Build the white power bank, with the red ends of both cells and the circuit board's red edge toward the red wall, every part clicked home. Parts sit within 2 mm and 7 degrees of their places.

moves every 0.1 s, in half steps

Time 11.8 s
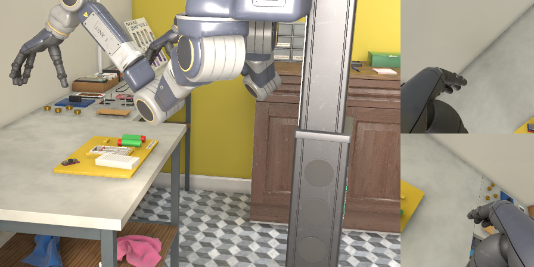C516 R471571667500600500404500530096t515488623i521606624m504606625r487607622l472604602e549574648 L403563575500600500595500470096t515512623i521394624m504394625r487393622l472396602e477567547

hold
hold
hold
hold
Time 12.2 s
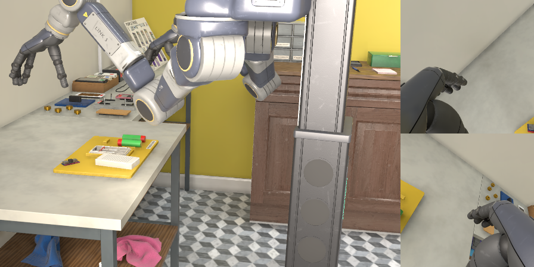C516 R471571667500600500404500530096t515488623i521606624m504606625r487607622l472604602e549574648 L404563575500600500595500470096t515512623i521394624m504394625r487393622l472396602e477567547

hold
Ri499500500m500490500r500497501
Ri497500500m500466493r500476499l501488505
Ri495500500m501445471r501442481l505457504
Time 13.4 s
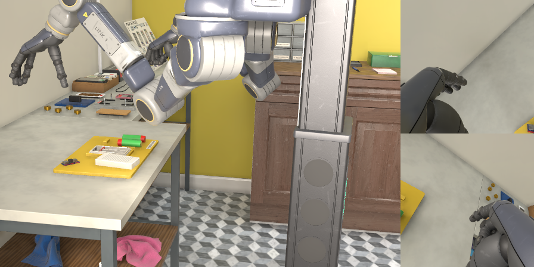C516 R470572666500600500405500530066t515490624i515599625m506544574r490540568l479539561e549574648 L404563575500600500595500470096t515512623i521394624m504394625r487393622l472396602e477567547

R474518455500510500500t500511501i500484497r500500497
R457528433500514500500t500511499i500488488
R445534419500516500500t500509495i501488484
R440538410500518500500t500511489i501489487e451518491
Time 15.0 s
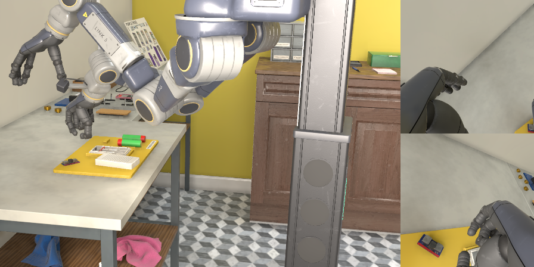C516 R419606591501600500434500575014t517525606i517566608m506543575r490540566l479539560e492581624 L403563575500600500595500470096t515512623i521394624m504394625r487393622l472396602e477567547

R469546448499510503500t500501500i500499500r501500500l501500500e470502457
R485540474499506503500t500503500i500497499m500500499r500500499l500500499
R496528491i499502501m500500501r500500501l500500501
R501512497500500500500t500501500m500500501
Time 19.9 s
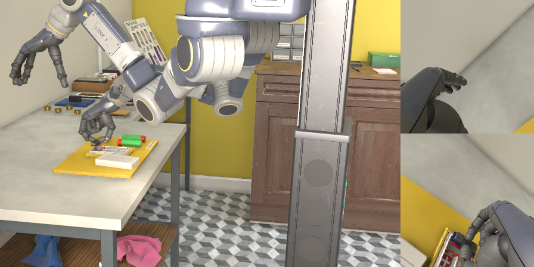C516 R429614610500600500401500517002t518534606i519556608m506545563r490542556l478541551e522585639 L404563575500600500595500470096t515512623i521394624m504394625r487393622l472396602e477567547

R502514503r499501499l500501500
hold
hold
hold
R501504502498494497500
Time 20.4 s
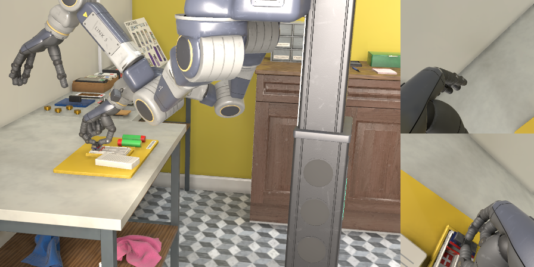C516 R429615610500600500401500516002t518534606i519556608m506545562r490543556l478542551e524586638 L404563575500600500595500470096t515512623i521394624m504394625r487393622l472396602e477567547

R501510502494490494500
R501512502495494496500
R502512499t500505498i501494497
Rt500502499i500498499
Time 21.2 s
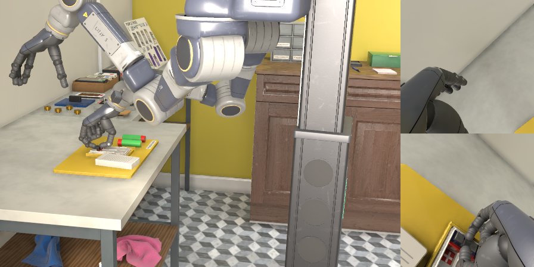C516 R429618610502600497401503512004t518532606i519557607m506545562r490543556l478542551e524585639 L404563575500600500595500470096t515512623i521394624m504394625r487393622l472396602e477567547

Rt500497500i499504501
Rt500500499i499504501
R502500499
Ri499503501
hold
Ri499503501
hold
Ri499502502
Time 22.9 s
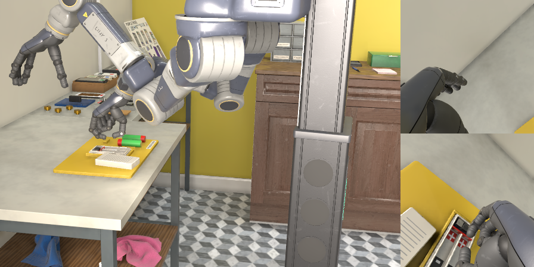C516 R440610609513599498402513512008t518531606i518563608m506544569r490541561l478540555e524582642 L404563575500600500595500470096t515512623i521394624m504394625r487393622l472396602e477568548

R526488493501500490500
R513492494r500501503
Rm500500501r500500502l500500501
Rr500500501l500500501
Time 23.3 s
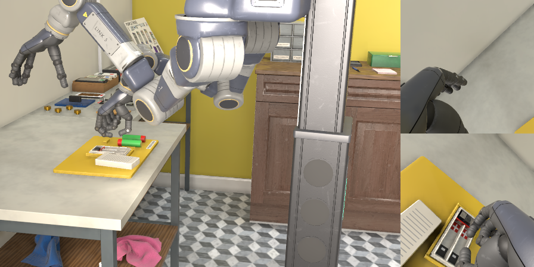C516 R443609608517598498402518512008t517531607i518563608m507544574r490540566l479539559e524581643 L404563575500600500595500470096t515512623i521394624m504394625r487393622l472396602e477567548

R502500499r500500501
hold
Rt501497504i499504506
Rt500486514i497517515
Rt502470517i497532516m500500501
Rt499464512i499536508
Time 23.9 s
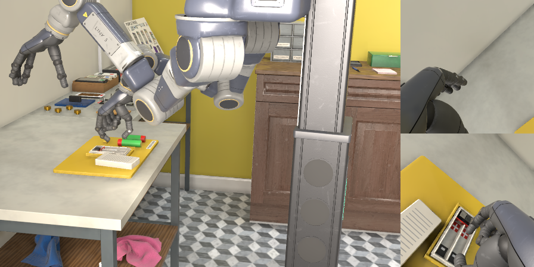C516 R443609608517598498402518512030t518518620i515580623m507544574r490540566l479539559e524581643 L404563575500600500595500470096t515512623i521394624m504394625r487393622l472396602e477567548

Rt499470504
Rt497484499i501512498
hold
Ri500501500
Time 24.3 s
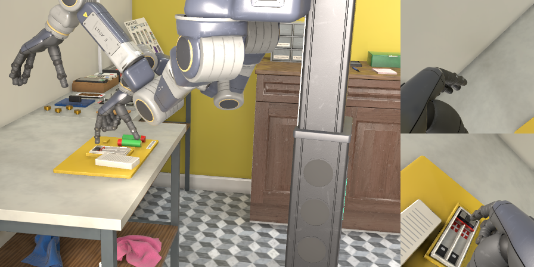C516 R443609608517598498402518512071t516489623i515606623m507544574r490540566l479539559e524581643 L404563575500600500595500470096t515512623i521394624m504394625r487393622l472396602e477567548

Rt499499500
hold
hold
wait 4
R501500497
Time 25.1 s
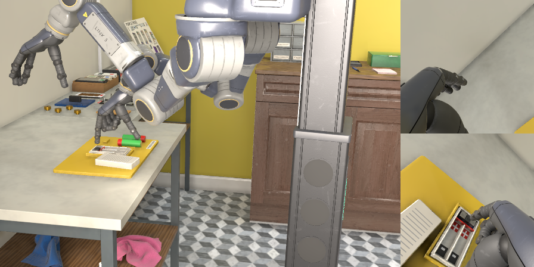C516 R443609608517598498402518512072t515488623i515606624m507544574r490540566l479539559e524581643 L404563575500600500595500470096t515512623i521394624m504394625r487393622l472396602e477567548

R501510497
R501524497
R501528497
R502528496
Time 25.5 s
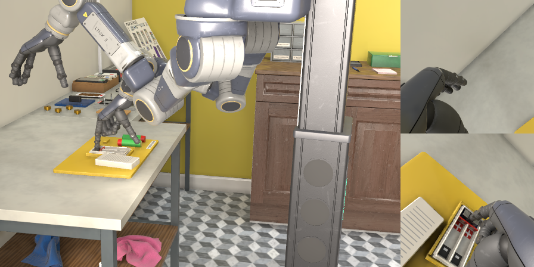C516 R443612608517599498402517512072t515488623i515605624m507544574r490540566l479539559e525583642 L404563575500600500595500470096t515512623i521394624m504394625r487393622l472396602e477567548

R503530498
R503538498
R502536499i502500500
R503530501
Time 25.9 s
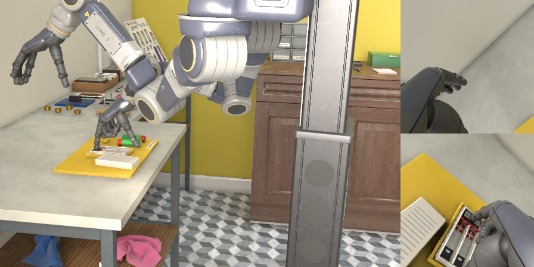C516 R443614608511599499401511512072t515488623i513605623m507544574r490540566l479539559e528585640 L404563575500600500595500470096t515512623i521394624m504394625r487393622l472396602e477567547

R503520501i504500501
R503508501i504500501
R503492501i504500501
R502480499i504500500e474478515
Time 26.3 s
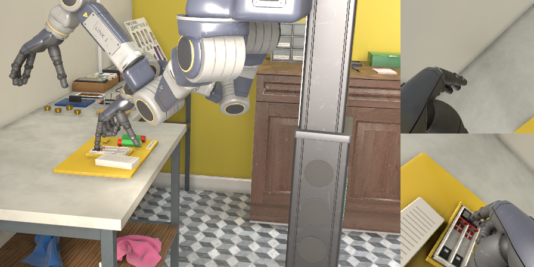C516 R443613608514599498402514512072t515488623i515605624m507544574r490540566l479539559e527584641 L403563575500600500595500470096t515512623i521394624m504394625r487393622l472396602e477568547

R502476496e476478515
R505476497i500501500
R505484497i498501500
hold
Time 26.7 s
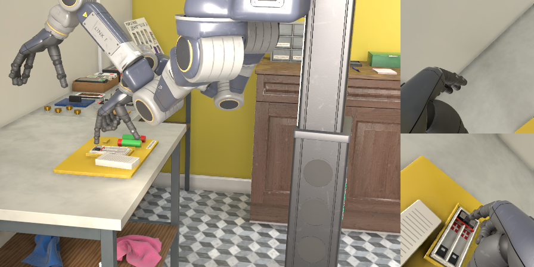C516 R443609608517599498402517512072t515488623i517606624m507544574r490540566l479539559e524581643 L404563575500600500595500470096t515512623i521394624m504394625r487393622l472396602e477567548

hold
Ri499500500
hold
hold
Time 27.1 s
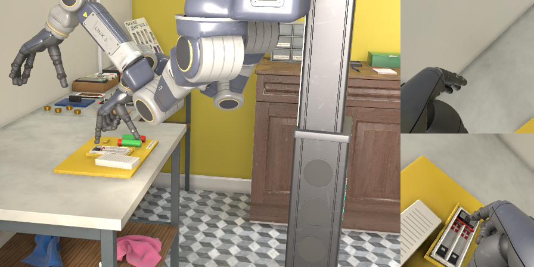C516 R443609608517598498402518512072t515488623i515606624m507544574r490540566l479539559e524581643 L403563575500600500595500470096t515512623i521394624m504394625r487393622l472396602e477567548

R506496510500500504500
R515494526501500509500
R523492543501502513500
R527490556503504515500
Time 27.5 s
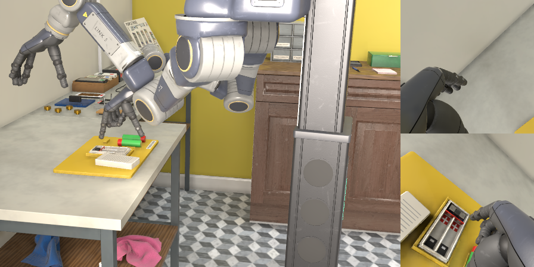C516 R446607616510600499401510513072t515488623i515606624m507544574r490540566l479539559e532583642 L404563575500600500595500470096t515512623i521394624m504394625r487393622l472396602e477567548

R527492556504504517500e572508490
R523498547503502515500
R515506531501502509500
R507510515500500504500
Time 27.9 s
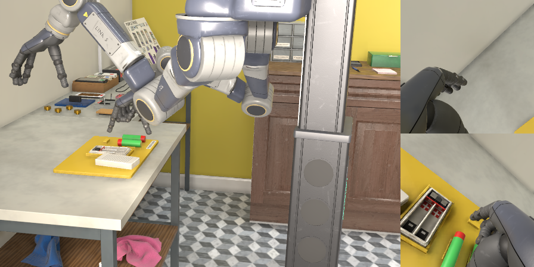C516 R450608625501600500401501515072t515488623i515606624m507544574r490540566l479539559e546585639 L404563575500600500595500470096t515512623i521394624m504394625r487393622l472396602e477567547

R504508502501500502500
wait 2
R502498499
R502500499t500504501i500496501
R502512499t500512502i500488502
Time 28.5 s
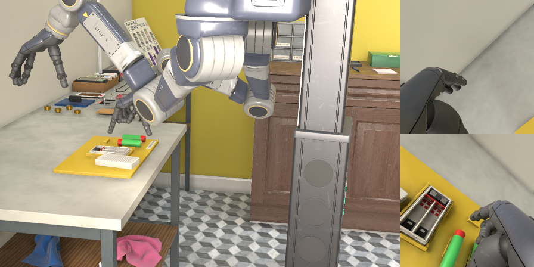C516 R450609626500600500401500515071t515488623i515605624m507544574r490540566l479539559e547586638 L404563575500600500595500470096t515512623i521394624m504394625r487393622l472396602e477567547

R501524497t500511501
R502526496t500513500i500486500
R502522496t500510500i500489500
R501512497t500511500i500490500
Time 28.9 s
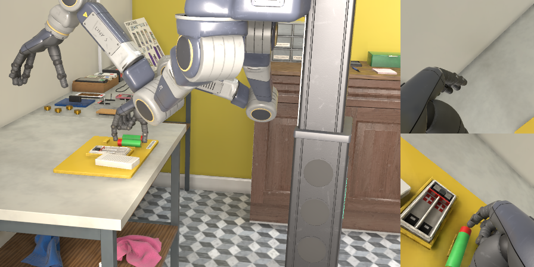C516 R450614625500600500401500515048t515504624i515588625m507544574r490540566l479539559e549588635 L404563575500600500595500470096t515512623i521394624m504394625r487393622l472396602e477567547

Rt500510500i500491500m500500499r500500499l500500499
Rt501524498i501477498m500500497r500500497l500500498
Rt502538493i503463493l501500497
Rt503541492i504460492m500500497r500500497
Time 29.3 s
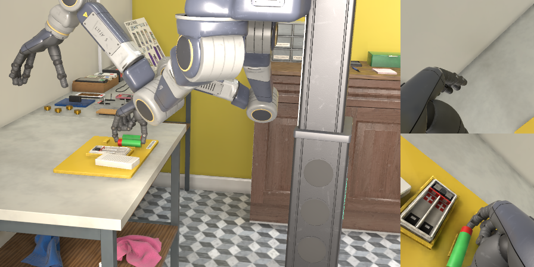C516 R450615625500600500401500515043t515507624i515586625m507544572r490540564l479539558e549588635 L404563575500600500595500470096t515512623i521394624m504394625r487393622l472396602e477567547

Rt503543490i504459490m500500497r500500497l501501497
Rm500500497r500500497
Ri505459490m500500497r500500497l500500498
R502498499m500500497r500500497l500500498
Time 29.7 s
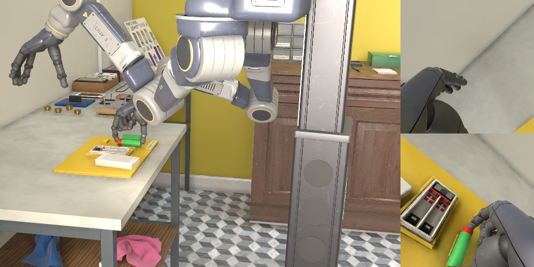C516 R450615625500600500401500515042t516508624i513586625m507544569r490540560l479540555e549588635 L404563575500600500595500470096t515512623i521394624m504394625r487393622l472396602e477567547

R502490499t502540491i506460491m500500497l500500498
R501478497t502537492i502463492m500500497r500501497l500501498
R498460489t503535494i501465493m500500497l500501498
R492448477t503533494i501467494m500500497
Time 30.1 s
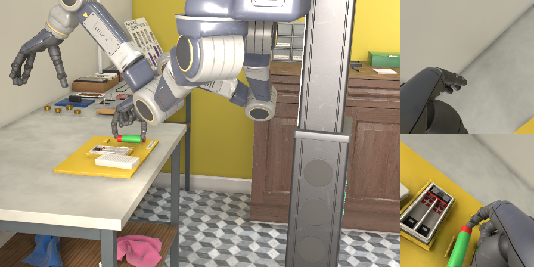C516 R450610625500600500401500515043t514508624i516586625m507544565r490541557l479541552e547587637 L404563576500600500595500470096t515512623i521394624m504394625r487393622l472396602e477567547

R479462449t503531495i502469495m500501498r499501499l500501499e447488522
R467484423t503530495i502470495e431496511
R465496420t503529496i503471496r500502499e430504498
R471502428500502500500e440506491
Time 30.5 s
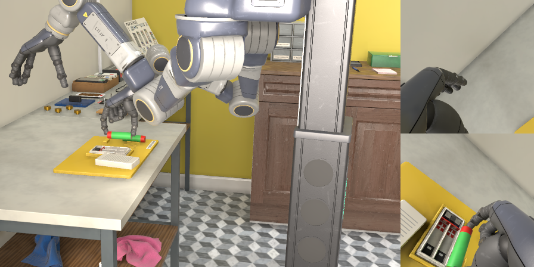C516 R444605611500600500401500515043t515507624i515586625m507545563r490542556l478542551e534586640 L403563575500600500595500470096t515512623i521394624m504394625r487393622l472396602e477567547

R484512453t502531495i502469495e466506491
R494518475501500502500t502535494i502465493
Rt503539492i503461491
R501502497t503540492
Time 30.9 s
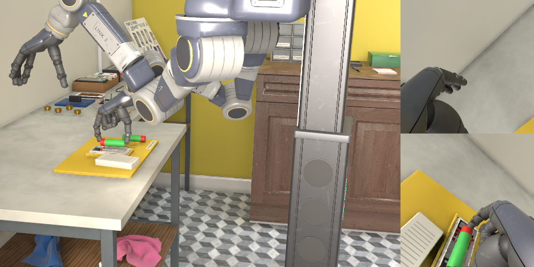C516 R441608605500600500401500516043t515507624i514586625m507545563r490543556l478542551e529587638 L404563575500600500595500470096t515512623i521394624m504394625r487393622l472396602e477567548

Rt503539492i505462492
Rt503538492i505463492
R501500497t503537493i504464493
R501506497
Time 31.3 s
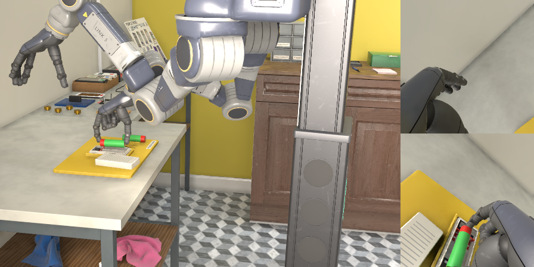C516 R441608605500600500401500516043t515508624i517586626m507545563r490543556l478542551e530587638 L403563575500600500595500470096t515512623i521394624m504394625r487393622l472396602e477567548

R501514497
R501520497t502536494i502465493
R501520497
R502518496t503535494i503466494
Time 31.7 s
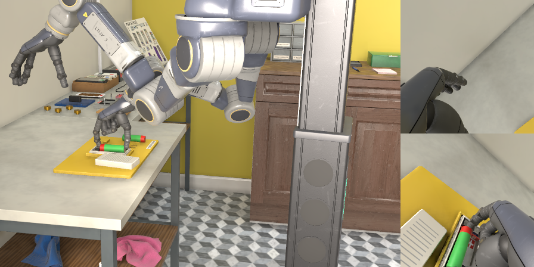C516 R441612605500600500401500516043t515507624i515585625m507545563r490543556l478542551e531589636 L404563575500600500595500470096t515512623i521394624m504394625r487393622l472396602e477567548

R502518499i503466494
R502524499
R501524497t503537493i503464492
R501518497
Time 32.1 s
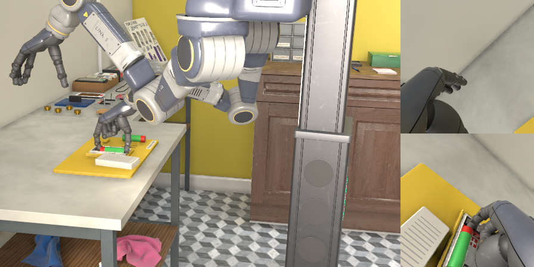C516 R441614605499600500401499516043t514507624i514586625m507545563r490543556l478542551e533590635 L404563575500600500595500470096t515512623i521394624m504394625r487393622l472396602e477567547

Rt502529496i503472496
R502512499t501510500i501491500
R502506499t500499500i500501500
R502502499t500498500i500502500
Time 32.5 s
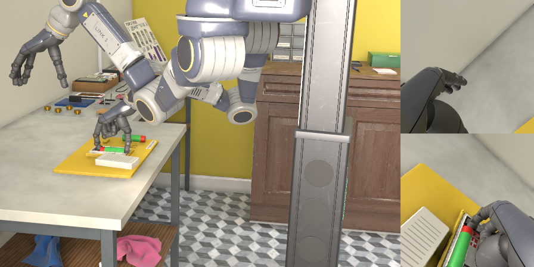C516 R441614605500600500401500516045t514506624i515586625m507545563r490543556l478542551e532590635 L404563575500600500595500470096t515512623i521394624m504394625r487393622l472396602e477568547

R502498499t500497500i500503500
R503496498t500497500i500504500
Rt501489500i500512500m500499505r500500503l500499501
Rt501492500i500508500m500500506r500499504l501498505
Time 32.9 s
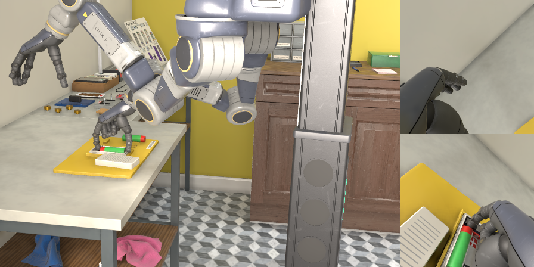C516 R441614605500600500401500516053t514500624i514592625m507545564r490543556l478541551e532590635 L403563575500600500595500470096t515512623i521394624m504394625r487393622l472396602e477567548

Rt501495500m500500506r500498507l500499504
R501496497m500500506r499499504l500499503
R501480497t500501500m500499505r499501503l500500502
R502462503m500499504r500500502
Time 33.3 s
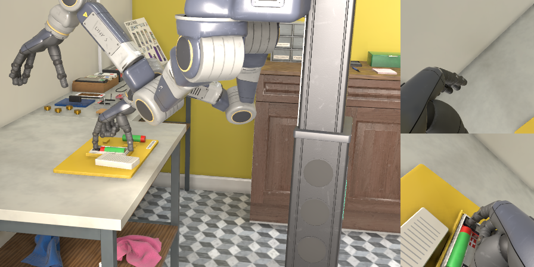C516 R441613605500600500401500516060t515496624i515597625m507544572r490541562l478540556e532589636 L404563575500600500595500470096t515512623i521394624m504394625r487393622l472396602e477567548

R512460533r500500502l500500502e506478525
R524468568
R535482592r500500502l500500502
R539494601
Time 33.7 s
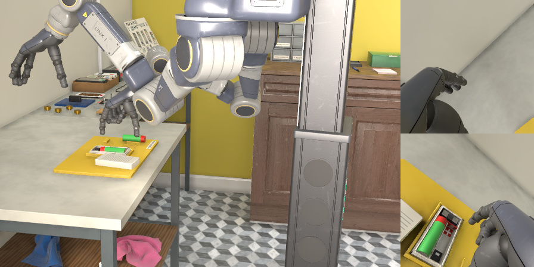C516 R445606618500600500401500516059t515496624i515597625m507543574r490541564l478540558e539586640 L403563575500600500595500470096t515512623i521394624m504394625r487393622l472396602e477567548

R537500598r500499501l501500501e561484506
R529504581r500499501l501500501e547484506
R518510555
R511514528l500499501
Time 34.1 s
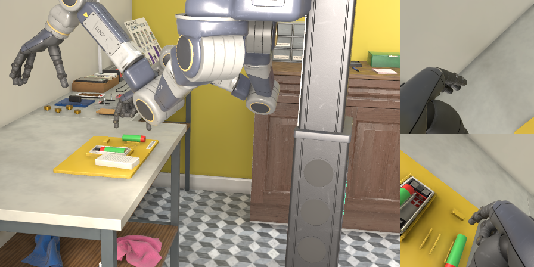C516 R451607636500600500401500515059t515496624i515597625m507543574r490540566l479540559e550583640 L404563575500600500595500470096t515512623i521394624m504394625r487393622l472396602e477567547

R505510508
R503504501500502500500
hold
hold
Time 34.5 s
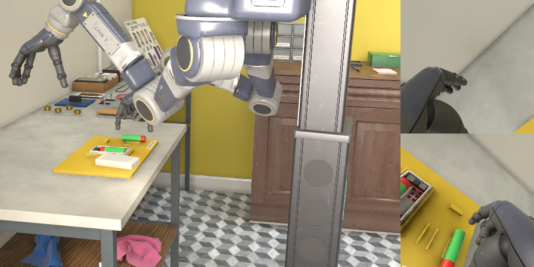C516 R452609638500600500401500516059t515496624i515597625m507543574r490540566l478539560e551584639 L403563575500600500595500470096t515512623i521394624m504394625r487393622l472396602e477567547

R502510496502498499500
R502522496t500505500i500495500
R502526496t500513500i500487500
R501522497t500513500i501487500
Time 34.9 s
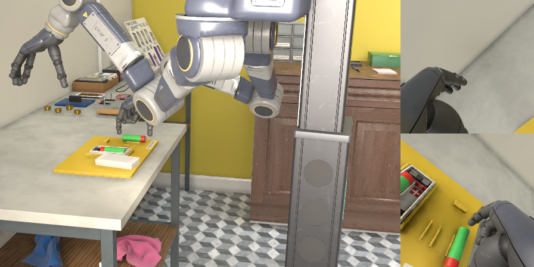C516 R452613638500600501401500515052t515501624i515592625m507543574r490540566l478539560e552585637 L404563575500600500595500470096t515512623i521394624m504394625r487393622l472396602e477567547

R501512497t500505500i501496500
Rt500516500i501485500m500500498r500500498l501501498
Rt501531497i502470497m500500497r500500497
Rt503541492i504460492m500500497l501501497
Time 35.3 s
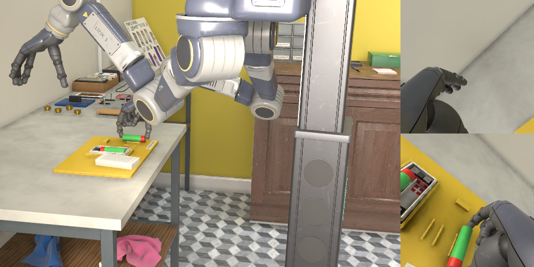C516 R452614638500600501401500515043t515507624i515586625m507543572r490540565l479539558e552586636 L404563575500600500595500470096t515512623i521394624m504394625r487393622l472396602e477567547

Rm500500497r500500497l501500497
Rt503542491i504459490m500500497r500500497
Rm500500497r500500497l500500498
Rm500500497r500500497l500500498
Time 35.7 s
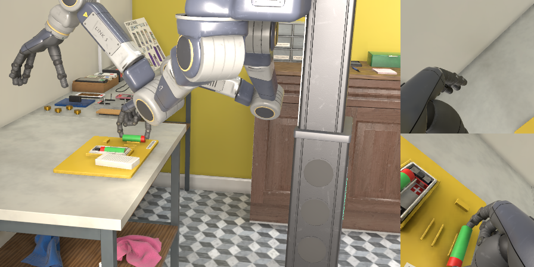C516 R452614638500600501401500516042t515508625i515586625m507544568r490540561l479540555e552586636 L404563575500600500595500470096t515512623i521394624m504394625r487393622l472396602e477567547

hold
R502490499t504541490m500500497r500501497l500501498
R501478497500496500500
R499460491500482500500
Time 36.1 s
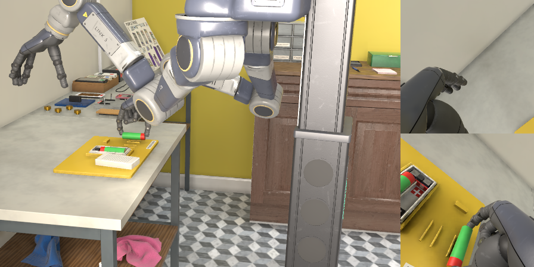C516 R452611638501600500401501512042t515508624i515586625m507544565r490541558l479541553e552585638 L403563576500600500595500470096t515512623i521394624m504394625r487393622l472396602e477567547

R497450488500464500500m500501498r500501498l500501498
R494462480500442500500t503538492i504461492
R493482474500424500500t503535493i503464493
R490492473498416501500t503532495i503468495m500501499r499501499
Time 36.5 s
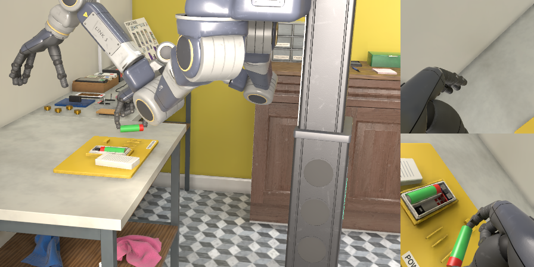C516 R451605633501600501406501465043t516508624i515586625m507545563r490542556l478541551e548577646 L404563575500600500595500470096t515512623i521394624m504394625r487393622l472396602e477567547

R490496473498414501500t502530495i502469495
R492498472498414501500t502529496i503471496r499502499e440466529
R493498471500414500500t501528496e431464525
R492498472500414500500t501530496i502470496e421468518
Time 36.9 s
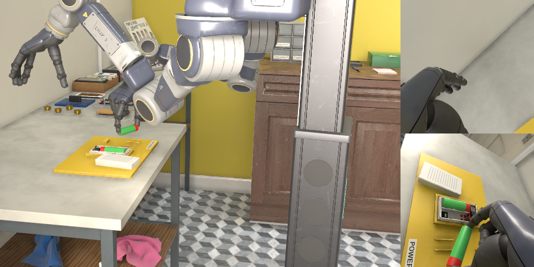C516 R448605628501600501448501415043t516508624i515586625m507545563r489543556l478542551e536570652 L403563575500600500595500470096t515512623i521394624m504394625r487393622l472396602e477567547

R491498470498414501500t502534494i503466494e412468511
R492498472500414500500t503540491i504460491e411466505
R492498472500414500500t503541491i505459491e410466496
R492498472500416500500i504459490e409468487
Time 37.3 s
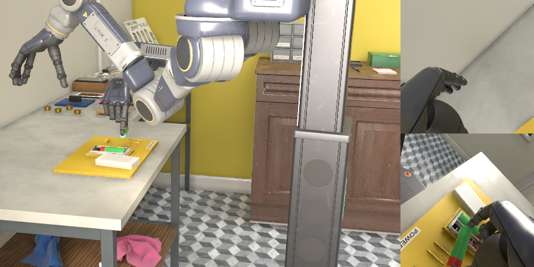C516 R446605622501600500511500401043t516508624i516586626m507545563r489543556l478542551e517563653 L403563575500600500595500470096t515512623i521394624m504394625r487393622l472396602e477568547

R492498472500416500500t503541491e410468479
R493498471500414500500e410450479
R493500471500414500500t502539492i504461492e413426480
R492500472500416500500t502537493i504464493e416416473
